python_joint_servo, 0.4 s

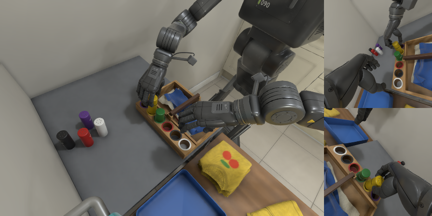R joints 41 13 -45 85 29 -70 15, 538 -22 118, 0 0 -100, 87 50 0, 29, tips 15 27 124, 21 71 125, 4 72 125, -12 66 121, -28 69 109. L joints 55 54 -63 101 73 -45 -4, 510 180 193, 12 -12 -98, -69 70 -17, 55, tips 15 -12 124, 21 -82 125, 4 -82 125, -13 -83 122, -27 -85 109. Torso joints 397. Base. Camera 764 342 608, -37 -50 -78, -86 51 8
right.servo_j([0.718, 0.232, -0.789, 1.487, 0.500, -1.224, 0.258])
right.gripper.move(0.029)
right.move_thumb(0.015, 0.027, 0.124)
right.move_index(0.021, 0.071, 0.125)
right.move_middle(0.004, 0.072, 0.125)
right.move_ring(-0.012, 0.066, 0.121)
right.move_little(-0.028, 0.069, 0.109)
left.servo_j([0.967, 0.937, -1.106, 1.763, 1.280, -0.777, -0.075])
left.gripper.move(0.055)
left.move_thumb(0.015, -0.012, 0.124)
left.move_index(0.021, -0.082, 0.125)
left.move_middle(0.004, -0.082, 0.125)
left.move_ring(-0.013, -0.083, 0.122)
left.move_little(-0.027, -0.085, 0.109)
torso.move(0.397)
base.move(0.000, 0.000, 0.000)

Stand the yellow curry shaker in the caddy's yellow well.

right.servo_j([0.710, 0.230, -0.792, 1.476, 0.495, -1.208, 0.255])
right.gripper.move(0.014)
right.move_thumb(0.017, 0.039, 0.121)
right.move_index(0.021, 0.063, 0.123)
right.move_middle(0.004, 0.068, 0.125)
right.move_little(-0.028, 0.068, 0.109)
left.gripper.move(0.056)
left.move_index(0.021, -0.081, 0.125)
left.move_ring(-0.013, -0.082, 0.122)
